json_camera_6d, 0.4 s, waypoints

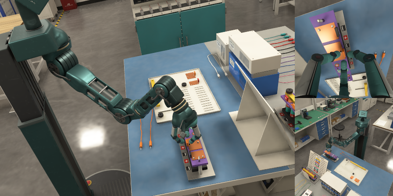R 154 158 1071, 16 76 63, -77 -30 56, 22, tips 0 -20 152, 17 10 152, -16 9 152. Base. Camera 880, -18 -80 -57
{"arm": {"position": [0.154, 0.158, 1.071], "rotation": [-0.615, 0.578, -0.537, -0.772, -0.300, 0.561], "gripper": 0.022, "thumb": [0.000, -0.020, 0.152], "index": [0.017, 0.010, 0.152], "middle": [-0.016, 0.009, 0.152]}, "base": [0.000, 0.000, 0.000]}

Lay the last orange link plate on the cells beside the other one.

{"arm": {"position": [0.166, 0.116, 1.093], "rotation": [-0.726, 0.593, -0.348, -0.658, -0.451, 0.603], "gripper": 0.025, "thumb": [0.000, -0.021, 0.152], "index": [0.017, 0.010, 0.152], "middle": [-0.017, 0.010, 0.152]}, "base": [0.000, 0.000, 0.000]}
